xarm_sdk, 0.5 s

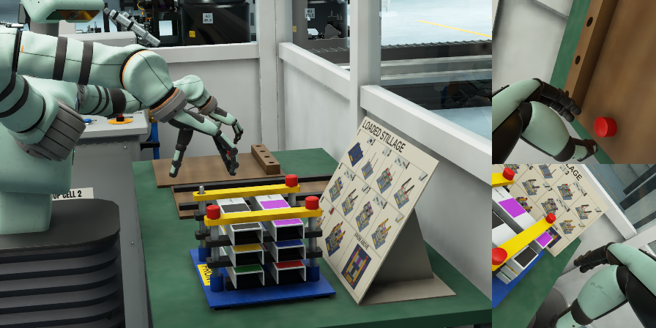R 335 -444 280, -1 0 -100, 100 0 -1, 81, tips 13 -10 103, 18 89 104, 3 90 105. L 537 675 64, 9 33 -94, -96 26 0, 36, tips 13 -15 105, 17 -64 106, 3 -63 105. Base. Camera 191 -1790 648, 16 95 -26, 98 -17 -3
right.set_servo_cartesian([334.5, -444.3, 280.2, -179.6, -0.1, 90.0])
right.set_gripper_position(850)
right.move_thumb(12.6, -10.4, 103.3)
right.move_index(17.8, 89.0, 104.3)
right.move_middle(3.4, 89.6, 105.3)
left.set_servo_cartesian([536.7, 675.1, 63.9, 179.9, 19.9, -105.4])
left.set_gripper_position(382)
left.move_thumb(12.6, -14.7, 104.5)
left.move_index(17.2, -63.7, 105.7)
left.move_middle(3.3, -63.4, 105.1)
base.move(0.0, 0.0, 0.0)

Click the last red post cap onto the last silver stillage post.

right.set_servo_cartesian([334.5, -444.3, 280.1, -179.5, -0.1, 90.0])
left.set_servo_cartesian([537.4, 674.2, 47.6, 179.9, 19.9, -105.4])
left.move_thumb(12.6, -14.6, 104.5)
left.move_middle(3.4, -63.9, 105.0)
base.move(0.0, 0.3, 0.0)
